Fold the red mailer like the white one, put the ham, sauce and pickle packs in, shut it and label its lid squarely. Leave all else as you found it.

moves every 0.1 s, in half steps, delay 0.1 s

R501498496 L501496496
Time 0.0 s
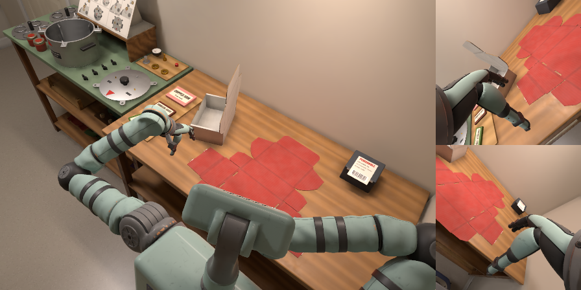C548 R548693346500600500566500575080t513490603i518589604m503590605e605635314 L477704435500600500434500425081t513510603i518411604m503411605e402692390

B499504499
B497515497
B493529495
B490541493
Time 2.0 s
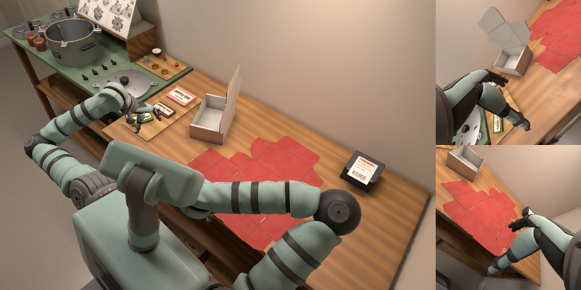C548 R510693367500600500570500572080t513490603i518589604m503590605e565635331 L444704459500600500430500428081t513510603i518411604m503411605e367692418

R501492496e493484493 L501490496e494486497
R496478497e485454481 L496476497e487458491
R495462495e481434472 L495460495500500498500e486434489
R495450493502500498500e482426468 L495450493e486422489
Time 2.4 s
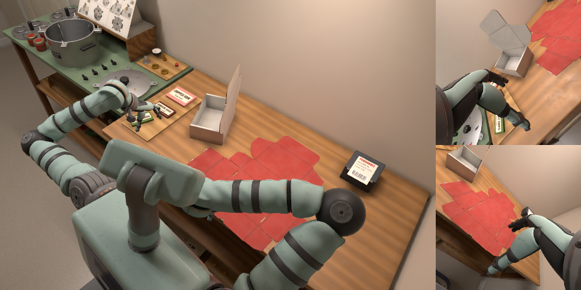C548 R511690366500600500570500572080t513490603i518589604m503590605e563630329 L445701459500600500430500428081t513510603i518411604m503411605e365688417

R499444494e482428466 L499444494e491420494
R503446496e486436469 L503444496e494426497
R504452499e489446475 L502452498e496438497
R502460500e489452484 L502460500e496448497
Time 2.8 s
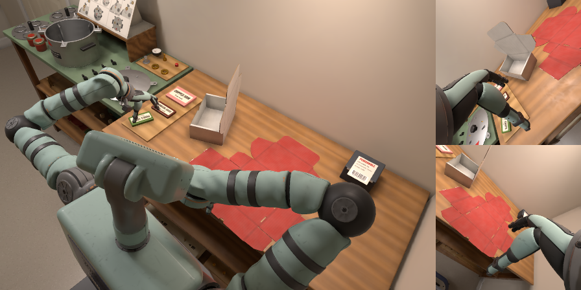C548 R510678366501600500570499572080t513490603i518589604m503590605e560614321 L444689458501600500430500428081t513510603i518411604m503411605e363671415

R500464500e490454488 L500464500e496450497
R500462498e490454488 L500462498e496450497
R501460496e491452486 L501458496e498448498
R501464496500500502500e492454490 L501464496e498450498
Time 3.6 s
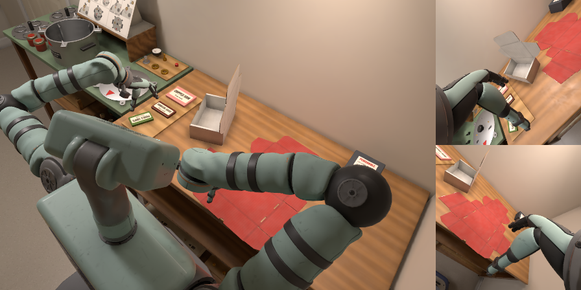C548 R511667366500600500570500572080t513490603i518589604m503590605e556596316 L444678459500600499430499428081t513510603i518411604m503411605e362650414

R500494498
hold
R499496496
R494502497498494500500
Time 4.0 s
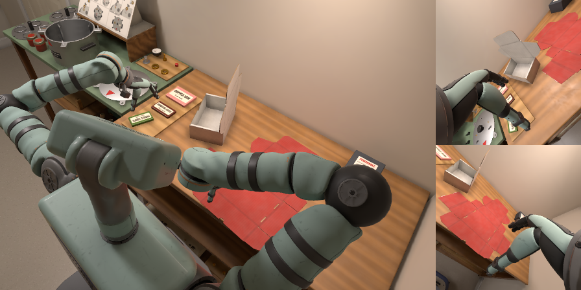C548 R511667366500600500570500572080t513490603i518589604m503590605e556596316 L444678459500600499430499428081t513510603i518411604m503411605e362650414

R489510502494484499500
R482520507488474500500
R472532509484462499500e505530536
R460542508484448501500e510544545
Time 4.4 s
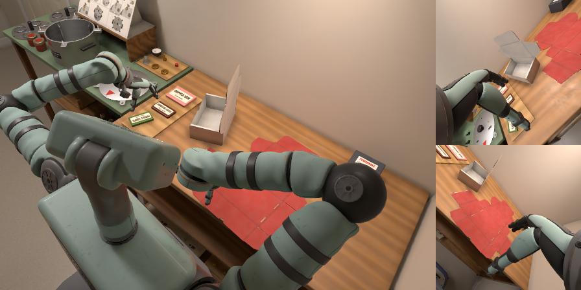C548 R506672368502600491554506584080t513490603i518589604m503590605e556600321 L444678459500600499430499428081t513510603i518411604m503411605e362650414

R449552508481434502500e510556551
R435558508483422505500e509570557
R420562505486412509500e511586559
R404558502492406519500e509608559
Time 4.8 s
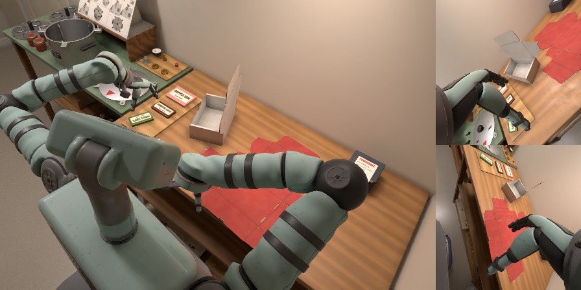C548 R492685370507598480499520598080t513490603i518589604m503590605e558615334 L444678459500600499430499428081t513510603i518411604m503411605e362650414

R394542502502410531500e513626549
R395516504509430547500e521636529
R412480511508460561500e523642507
R440446523502492574500e528646483
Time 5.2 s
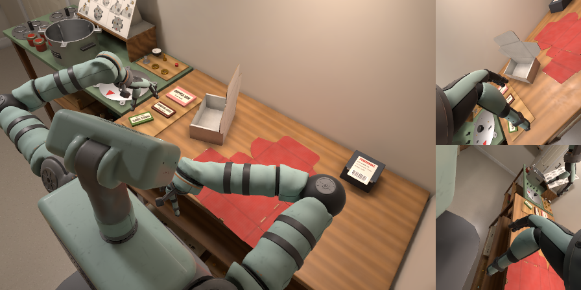C548 R469689372485597483445506583080t513490603i518589604m503590605e561643341 L444678459500600499430499428081t513510603i518411604m503411605e362650414

R469420533489520589500e528648461
R495400527467536606500e521648443
R512380513441540627500e508650430
R529360499416532651500e490650425
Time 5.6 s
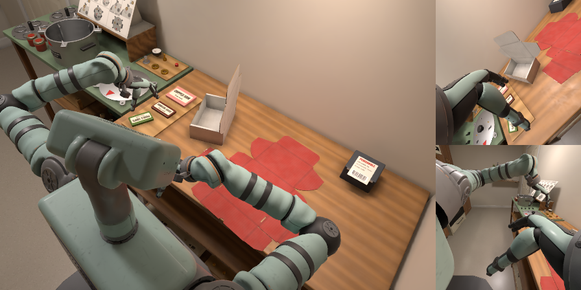C548 R464666377418551475468494594080t513490603i518589604m503590605e566675330 L445678459500600499430499428081t513510603i518411604m503411605e362650414

R556352497401518664500e472638425
R595364506394504667500e459622427
R636394523394492669500e449610427
R670442537400484668500e441600427
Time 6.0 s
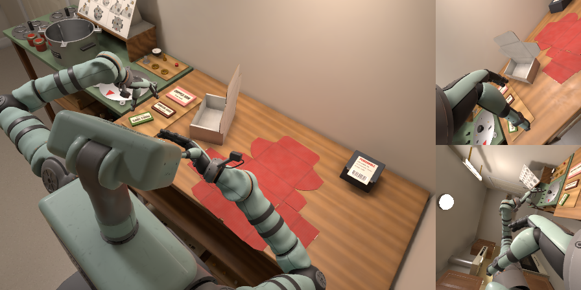C548 R484634380435425493458529586080t513490603i518589604m503590605e559701313 L444677459500600499430499428081t513510603i518411604m503411605e362650414

R689500543406480667500
R690558541414480667500
R673610532425480665500
R644648516434482660500
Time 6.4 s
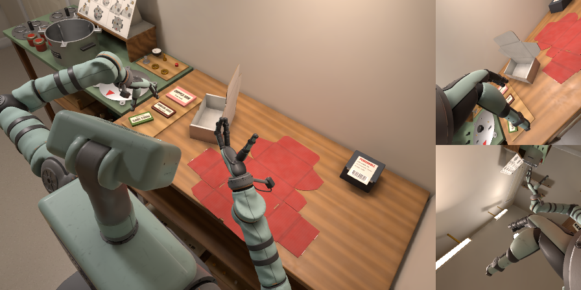C548 R528645392542425551422499563080t513490603i518589604m503590605e544718297 L444677459500600499430499428081t513510603i518411604m503411605e362650414

R607670496441486654500e428544431
R569678479448492643500e431534436
R536672464454496632500e430526439
R507656454460500621500e433518446
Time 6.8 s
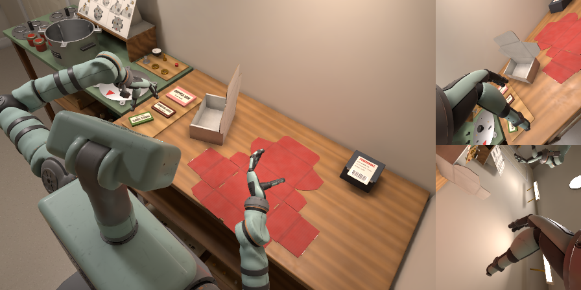C548 R546687389570521569448449569080t513490603i518589604m503590605e529726281 L444677459500600499430499428081t513510603i518411604m503411605e362650414

R486636448465504607500e440512454
R474614448470506592500e447508459
R469592449474506579500
R468570453478506563500
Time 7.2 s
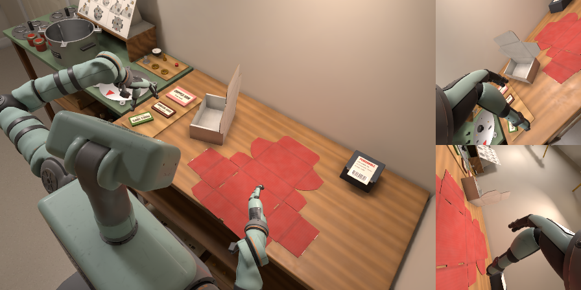C548 R541713379539572557487443581080t513490603i518589604m503590605e520728273 L444677459500600499430499428081t513510603i518411604m503411605e362650414

R471550462482504549500
R477534471487502536500
R484520478491502523500
R492508488496502511500
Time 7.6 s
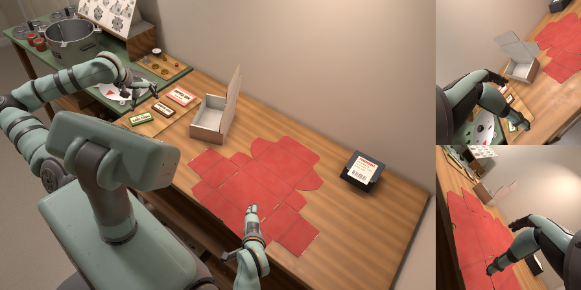C548 R534725371511588545509454588080t513490603i518589604m503590605e512728267 L444677459500600499430499428081t513510603i518411604m503411605e362650414

hold
hold
hold
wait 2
R503496496
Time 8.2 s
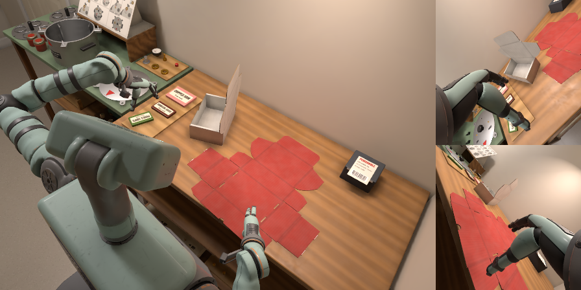C548 R533725371510589545510454588080t513490603i518589604m503590605e511728267 L444677459500600499430499428081t513510603i518411604m503411605e362650414

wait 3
Le503532505
Le512564513
Le526600523
Le544636533
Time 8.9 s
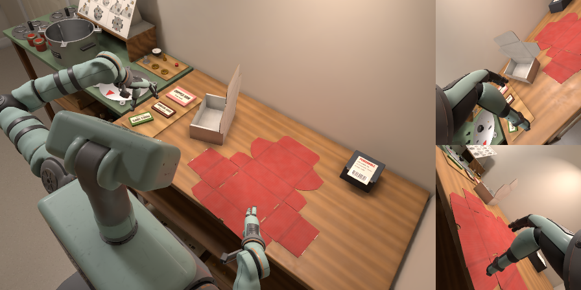C548 R534725370510589545510454588080t513490603i518589604m503590605e512728267 L444677459499600499431499428081t513510603i518411604m503411605e364659416

Le548600526
Le546578517
Le552574516
Le556568515
